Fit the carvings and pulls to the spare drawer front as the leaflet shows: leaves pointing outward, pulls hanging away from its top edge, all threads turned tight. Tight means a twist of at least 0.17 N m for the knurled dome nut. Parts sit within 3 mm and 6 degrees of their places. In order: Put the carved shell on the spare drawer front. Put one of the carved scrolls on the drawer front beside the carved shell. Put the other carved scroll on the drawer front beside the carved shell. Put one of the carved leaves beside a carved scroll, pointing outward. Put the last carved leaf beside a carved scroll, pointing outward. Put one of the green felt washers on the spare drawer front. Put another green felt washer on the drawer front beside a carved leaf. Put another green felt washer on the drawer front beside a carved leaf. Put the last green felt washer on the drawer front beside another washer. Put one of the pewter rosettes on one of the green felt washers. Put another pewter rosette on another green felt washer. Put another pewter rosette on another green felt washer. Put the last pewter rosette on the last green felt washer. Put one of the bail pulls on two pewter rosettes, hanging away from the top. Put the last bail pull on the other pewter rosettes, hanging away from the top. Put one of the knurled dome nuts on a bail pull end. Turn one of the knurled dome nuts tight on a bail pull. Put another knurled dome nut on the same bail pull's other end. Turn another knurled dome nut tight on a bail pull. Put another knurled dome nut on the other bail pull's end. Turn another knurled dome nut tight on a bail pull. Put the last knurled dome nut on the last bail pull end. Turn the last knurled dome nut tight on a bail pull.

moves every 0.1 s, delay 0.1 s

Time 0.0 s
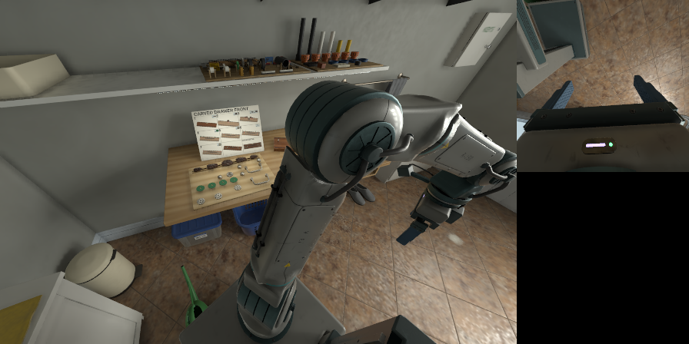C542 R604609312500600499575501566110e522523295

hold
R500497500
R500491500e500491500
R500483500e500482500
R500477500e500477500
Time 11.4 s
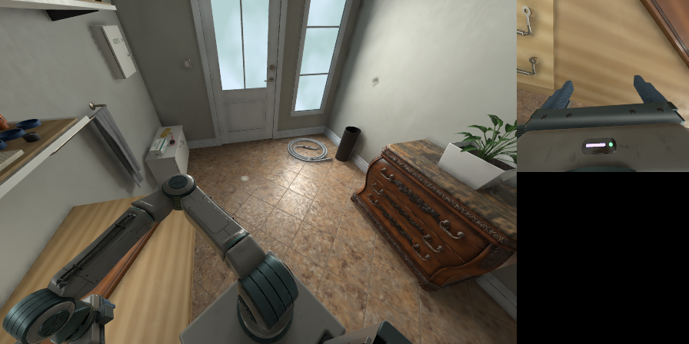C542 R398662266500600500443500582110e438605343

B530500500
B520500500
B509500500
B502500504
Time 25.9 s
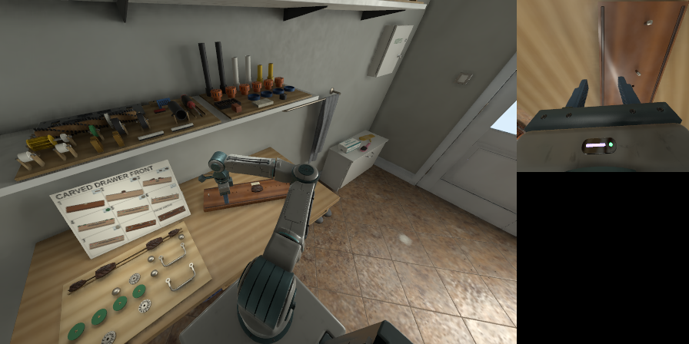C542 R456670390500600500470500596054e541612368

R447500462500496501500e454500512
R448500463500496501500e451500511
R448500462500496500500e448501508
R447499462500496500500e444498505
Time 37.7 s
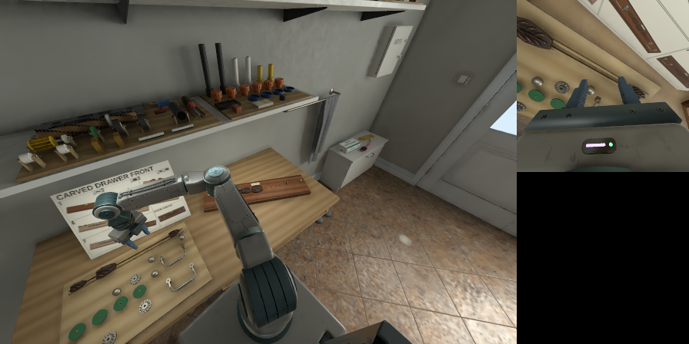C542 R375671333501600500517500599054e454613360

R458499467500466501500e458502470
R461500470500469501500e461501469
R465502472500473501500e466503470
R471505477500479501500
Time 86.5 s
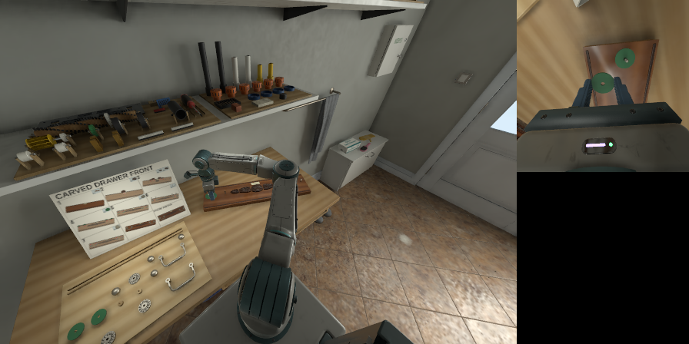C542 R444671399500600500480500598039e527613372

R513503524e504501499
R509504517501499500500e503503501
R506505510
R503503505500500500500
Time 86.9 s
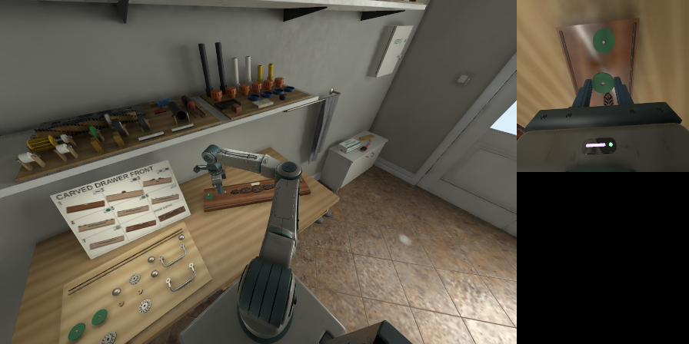C542 R449673408500600500479500598039e529614372

hold
hold
hold
R505502501
R511505502
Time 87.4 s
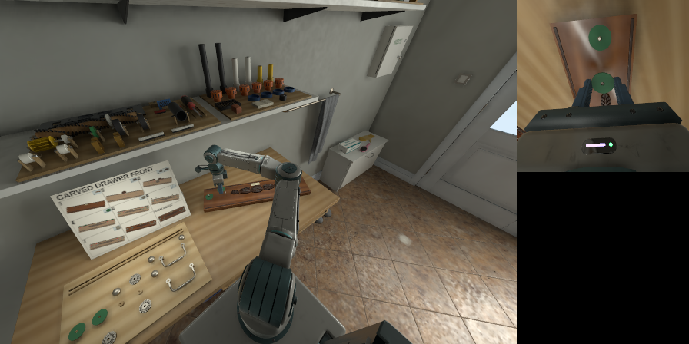C542 R450673409500600500479500598039e529614372

R512507503
R509508502
R504508501
R501507500
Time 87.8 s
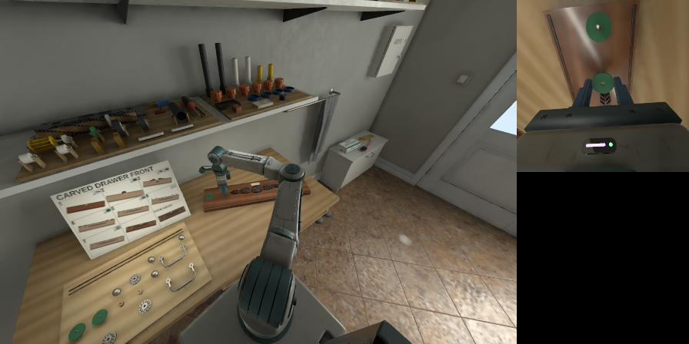C542 R454677410500600500480500598039e532616371

R500506500
R500507500
R500511500
R500515500e499513500
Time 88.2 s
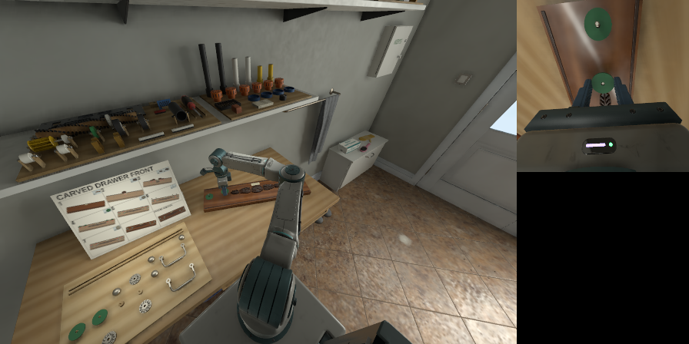C542 R454680410500600500479500598039e532617371

R500513500
R500508500
R500503500
R500501500
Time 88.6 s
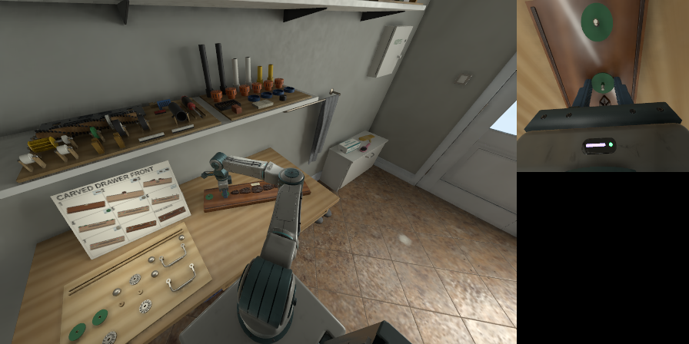C542 R454684410500600500479500598039e532621371

hold
hold
R501501500500500500512
hold
hold
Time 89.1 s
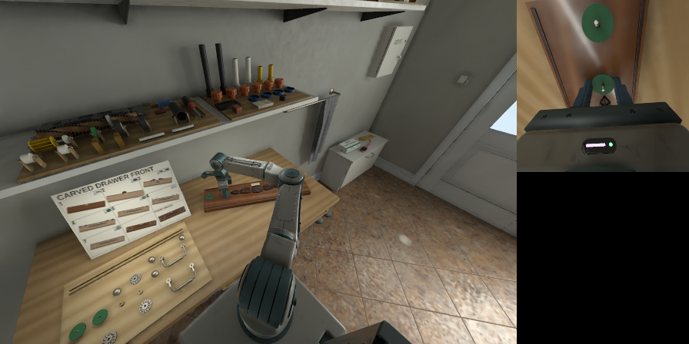C542 R454684410500600500479500598050e532621371

hold
R500497500
R500489500
R498478498
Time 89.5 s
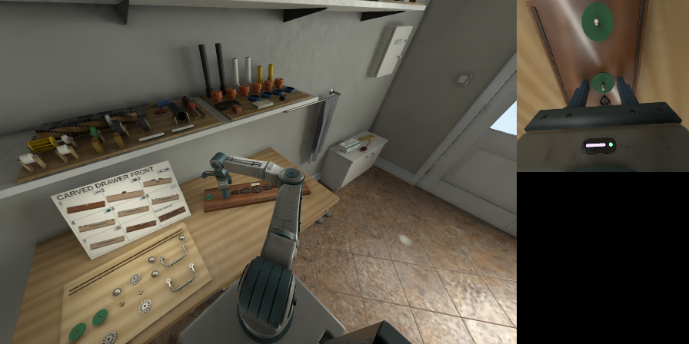C542 R454683410500600500479500598050e532619370

R495471493e499486501
R488474481500500500503e496487501
R478483467e493492502
R471491456500501499500e488495503
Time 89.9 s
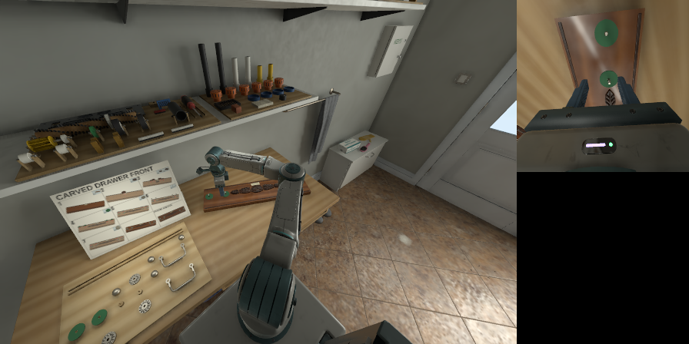C542 R449672403500600500480499598053e531613371

R467496450e482497505
R466500447499501500500e479500505
R465500447e475498505
R466502447499501500500e471500505
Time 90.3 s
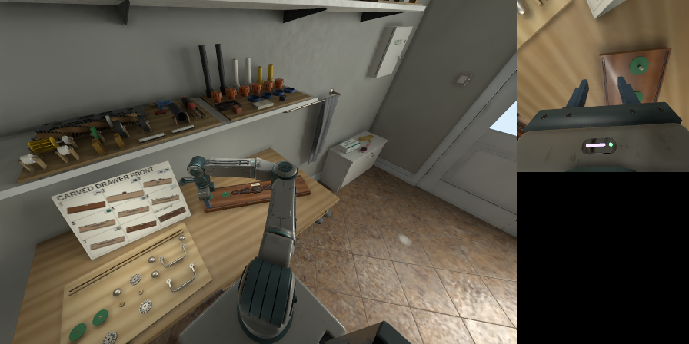C542 R435671381500600500481500598053e522612373

R466499448500501500500e465498504
R466500448500501500500e462501504
R466500447500501500500e457503502
R466499447500501500500e455499500
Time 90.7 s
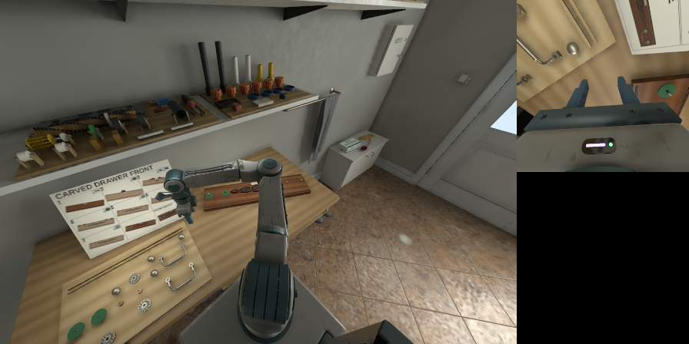C542 R420671358500600501483499599053e506613375

R466502447499501500500e452499497
R465500448499501500500e452499495
R466500448e448501491
R466499447500501500500e448499488
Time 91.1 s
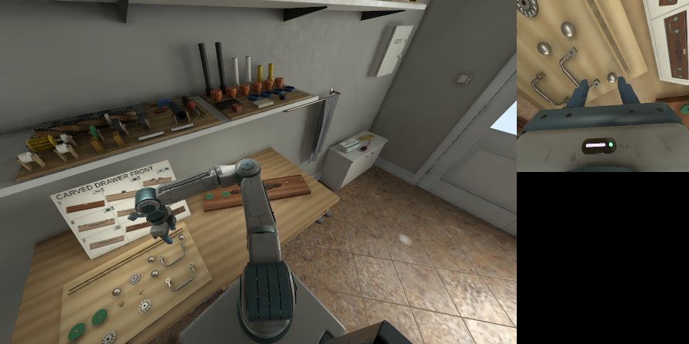C542 R405671336501600500484500599053e484612372

R466500447e447499484
R466500447500501501500e447500480
R466500448e447501476
R466500448500501500500e450501474
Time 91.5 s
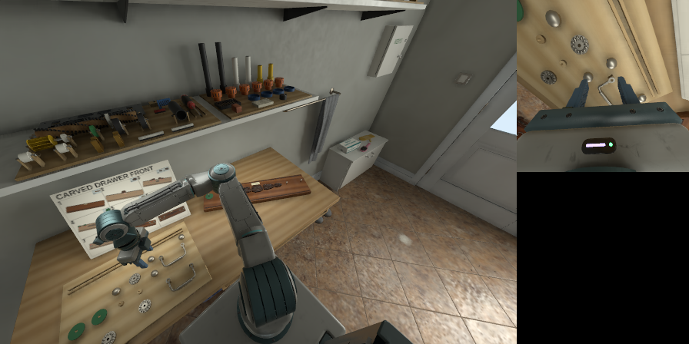C542 R390671313500600501486500599053e461612364

R466500448500502500500e451501470
R468500450e455501468
R470500454e461500468
R474501459e467500470
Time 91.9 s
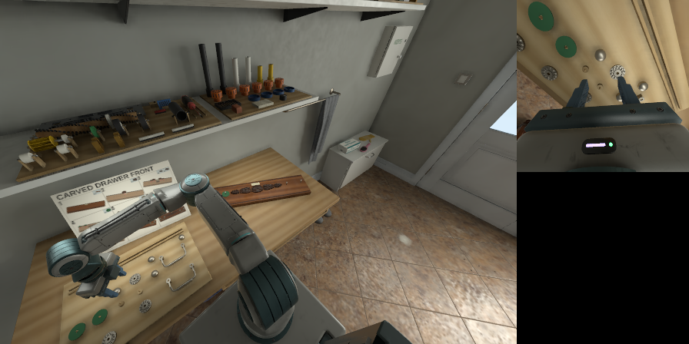C542 R376671292501600501488499599053e441611350

R477503465499501500500e472502472
R482506472e478504477
R487511479e484507482
R491512486500500501500
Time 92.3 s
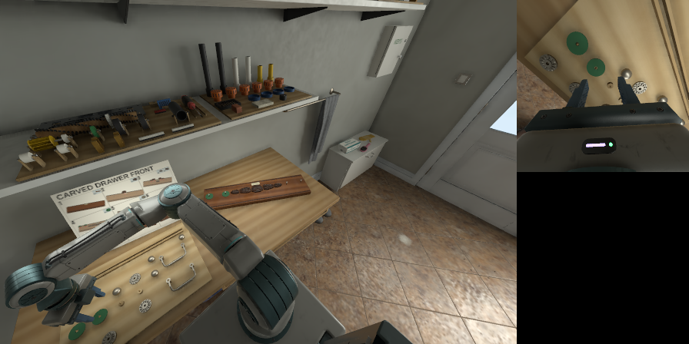C542 R368675280501600500488500599053e431614340

R495512493
R498507497
hold
hold
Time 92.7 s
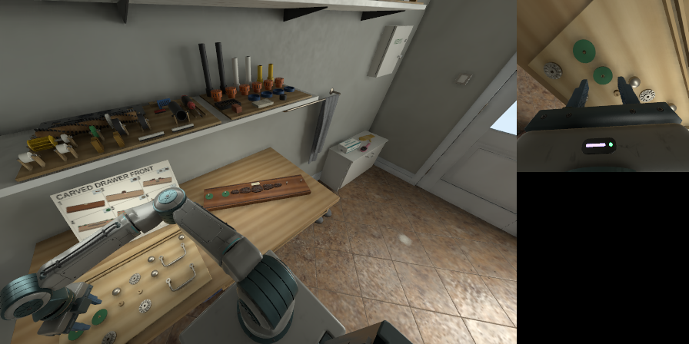C542 R367677277500600500488500599053e429615338

hold
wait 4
R501508500
R501516500
R501518500
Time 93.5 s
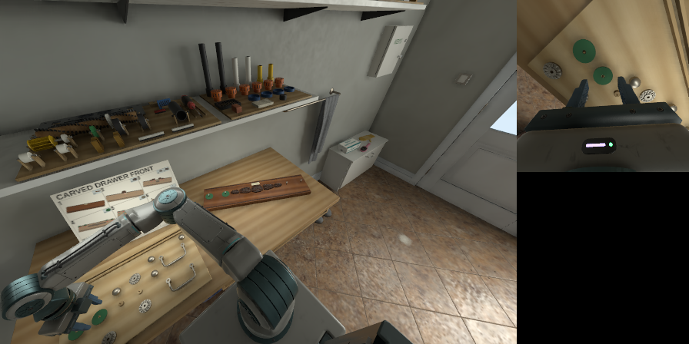C542 R367680278500600500488500599053e429616338

R500514501e501510501
R500509500e501510500
R500506500
hold
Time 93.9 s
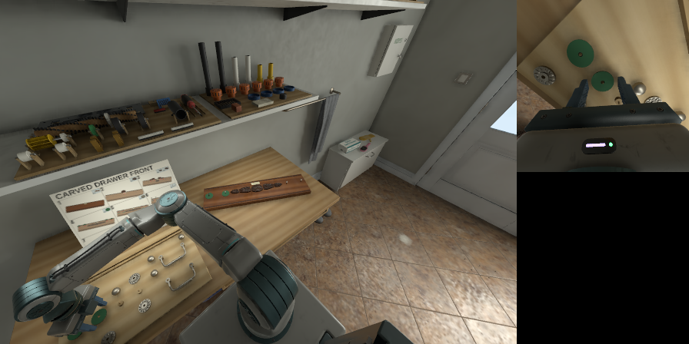C542 R367685278500600500488500599053e430619338

R501502500500500500475
hold
hold
hold
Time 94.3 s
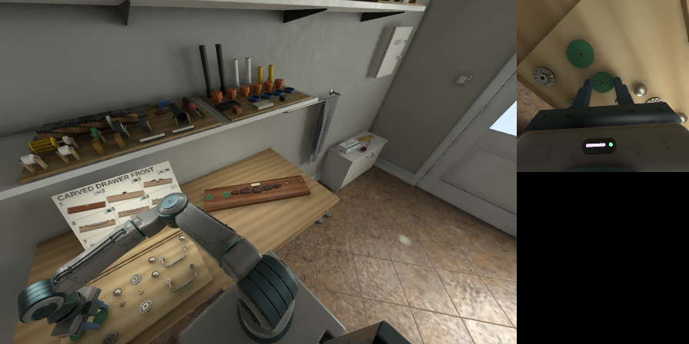C542 R367687278500600500488500599040e430621338

R500498500
R500491500
R501481501
R504471504e503486506
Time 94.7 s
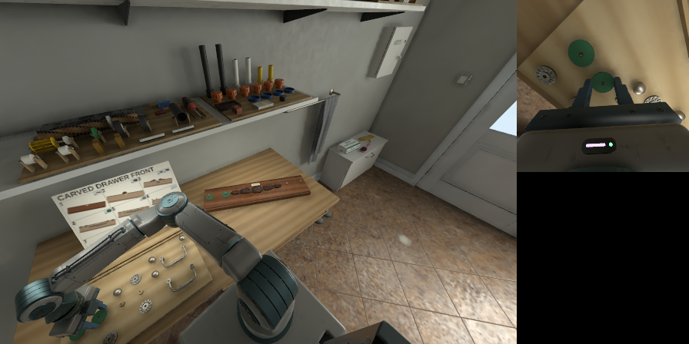C542 R367683278500600500488500599040e430618338

R510467509e509485511
R524474521e521487523
R537485533e535489536
R547495542500499500500e544498541
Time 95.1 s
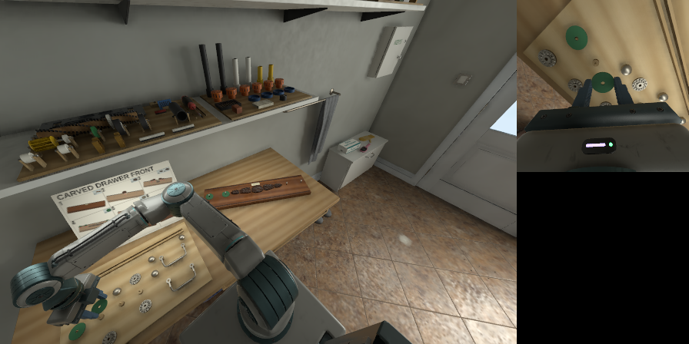C542 R377670286500600500488500599040e439611348

R549498544e549498540
R550501544500499499500e554501538
R550501544e557501534
R550500545e561501530
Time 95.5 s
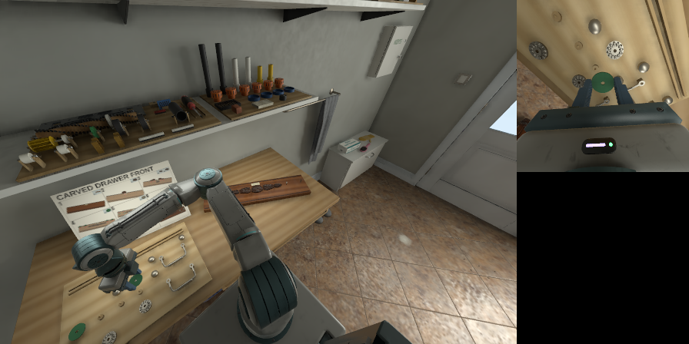C542 R398672304499600500487500599040e462612364

R551500544500499499500e565500526
R551501544e568501521
R550500544500499500500e572500516
R550500545e572500509
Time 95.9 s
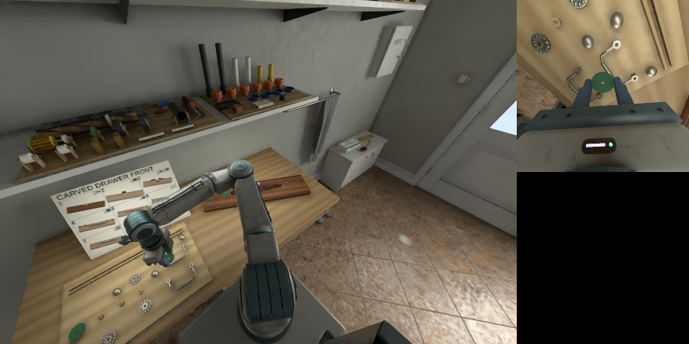C542 R419671323499600500486500599040e491612374

R550500545e573499503
R550500544500499499500e574502498
R550500544e572503492
R549500544e569501486
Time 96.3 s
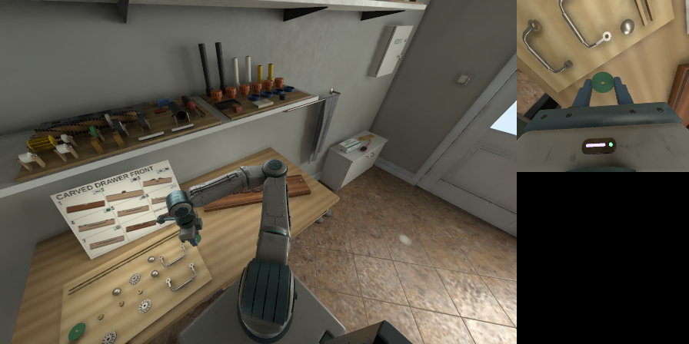C542 R441672342500600500485500599040e523614373

R549501544501499500500e565500481
R549500544e562500477
R550499544e557500474
R550500544500499499500e550502474
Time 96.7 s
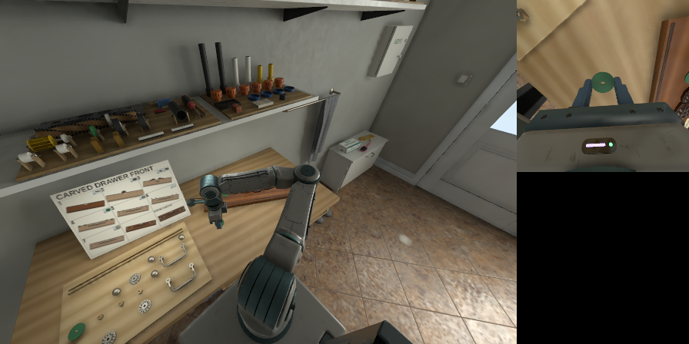C542 R459670358499600500483500599040e544612366

R549499544e542501474
R549501544e537500474
R549501543500499500500e532501475
R549499544e526501478
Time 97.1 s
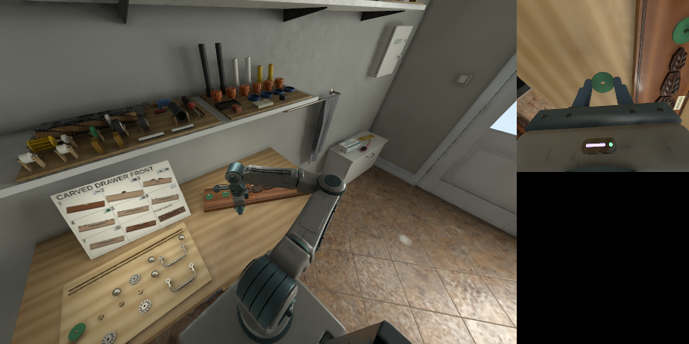C542 R483670379500600500482500598040e566613352

R549499544e521502481
R549501544e518501483
R549501544501499500500e513501487
R549500544
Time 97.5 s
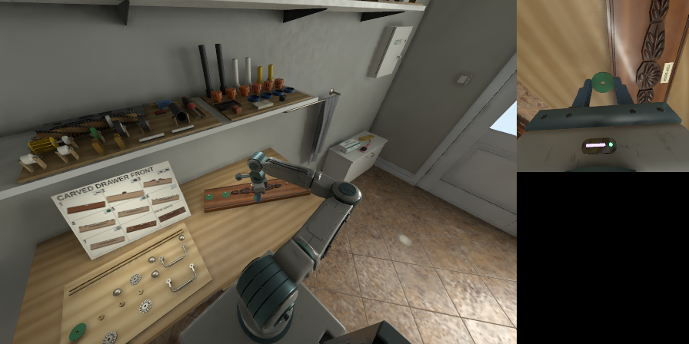C542 R505672398499600500481500598040e574616345

R548500543e504500496
R545500541
R541500538501499499500e498501502
R536500533e497501503
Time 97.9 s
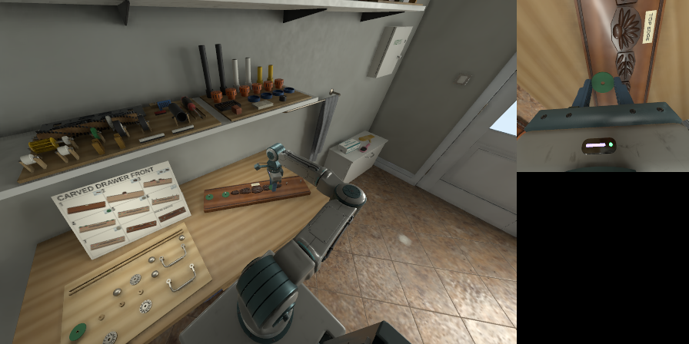C542 R525672415500600500480500598040e575615344

R530501528e495501505
R524501523e495499505
R518503518500500500500e496501506
R512504512e497502505
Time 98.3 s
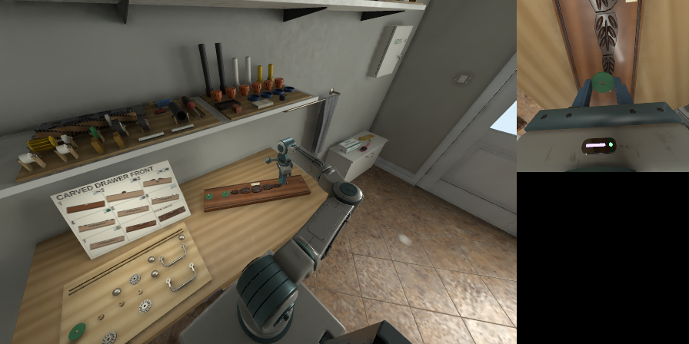C542 R536672425500600500480500598040e573615346

R507505507
R503502504
R501501501
hold
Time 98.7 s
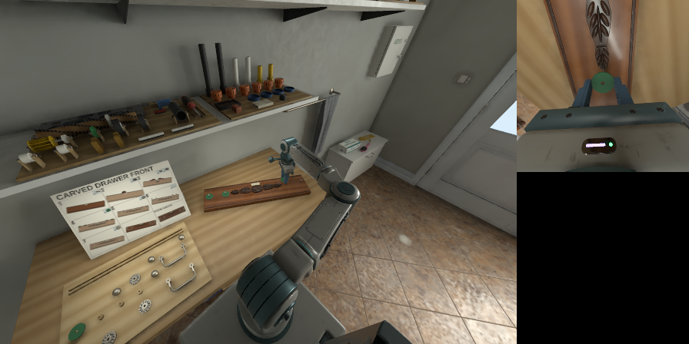C542 R538673427500600500480500598040e572616347

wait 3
R499500500
hold
R499500500
hold
hold
R506502502
R512505504
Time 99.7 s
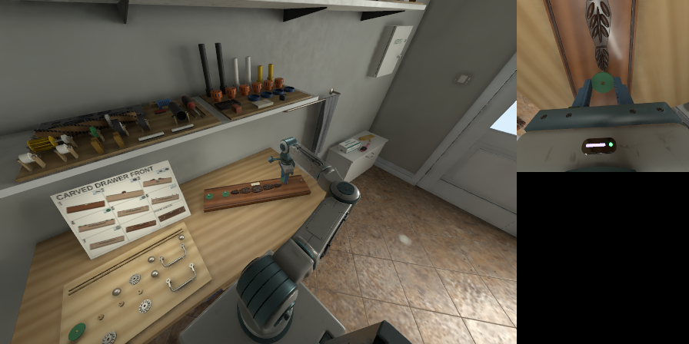C542 R538673427500600500480500598040e572616347

R512507504
R509508503
R504507502
R502507501
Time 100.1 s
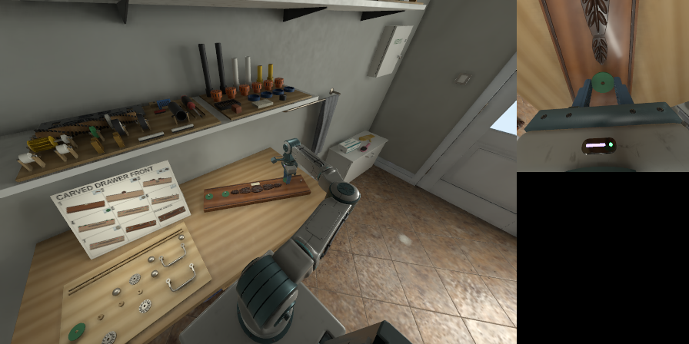C542 R543676429500600500480500598040e572617347

R500507500
R500507500
R500511500e500510499
R500516500
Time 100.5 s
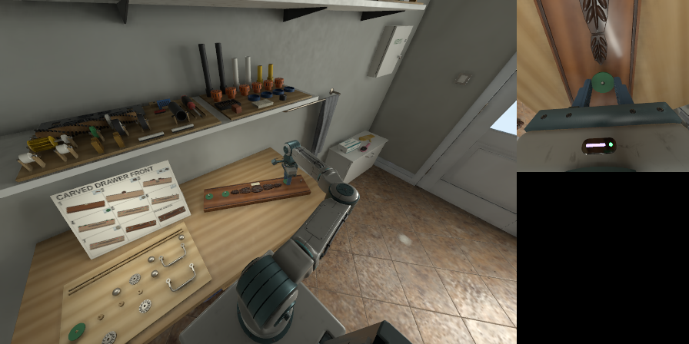C542 R543679429500600500480500598040e572619347

R500514500
R499508500
hold
R500501500
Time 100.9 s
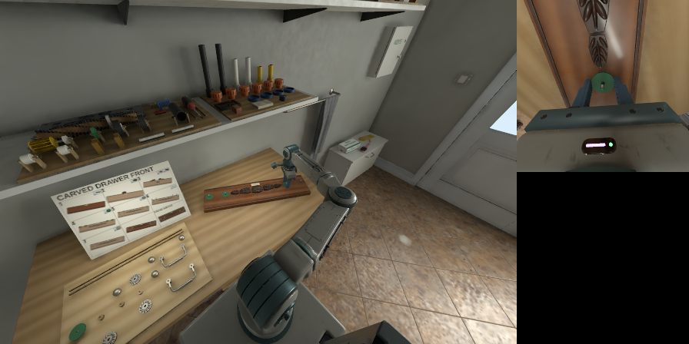C542 R542685429500600500480500598039e572622347

hold
hold
R501501500500500500512
hold
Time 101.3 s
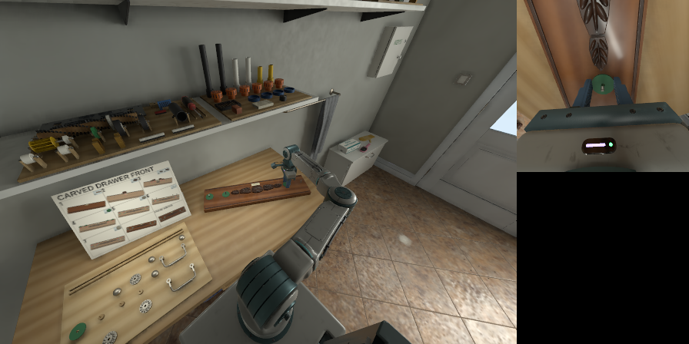C542 R542685429500600500480500598039e572622347

hold
hold
R501499500
R501491500
R499482499500500499503
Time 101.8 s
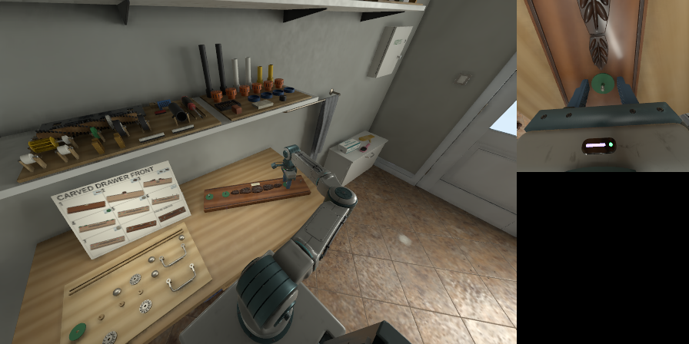C542 R543684429500600500479500598050e572621347

R494473495e502486499
R486471489e505489496
R474478478
R461489467
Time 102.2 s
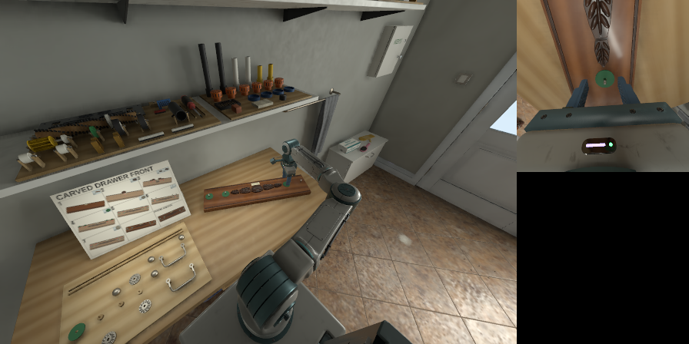C542 R539673426500600501480500598053e574615345

R454497460
R452500458499501501500e504504496
R451500458e501507499
R450500458500501500500e497504504
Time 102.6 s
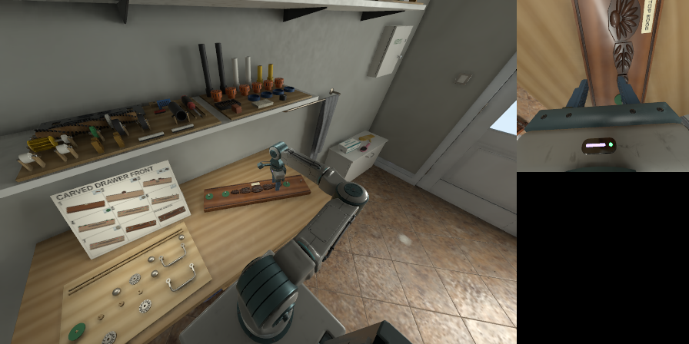C542 R519672409500600500480500598053e576615343

R450501457e493501507
R450501457e491501510
R452501457499501501500e487501513
R451500458e483500517
